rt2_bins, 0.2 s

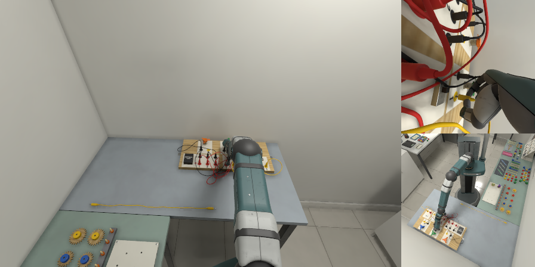R 748 -371 46, 22 -67 -71, 97 26 6, 0, tips 17 35 106, 19 57 108, 7 45 63. Base. Camera 19 141 873, 72 -29 -63, -37 -93 0

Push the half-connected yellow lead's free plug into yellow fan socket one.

0 128 128 128 128 128 128 255 128 128 128 128 128 128 128 128 128 128 128 128
